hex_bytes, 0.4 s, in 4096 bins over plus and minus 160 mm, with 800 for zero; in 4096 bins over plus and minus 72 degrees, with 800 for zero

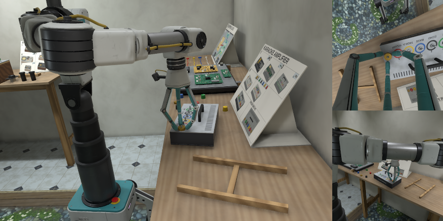R 16 397 810, 0 100 0, 86 0 52, 31, tips 0 -22 199, 19 11 200, -19 11 200. Base. Camera 471, -3 38 92, 100 9 0

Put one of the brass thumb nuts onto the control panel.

7FB803836800800800E1C80083F8007C27E67FF8337D97FF800800800
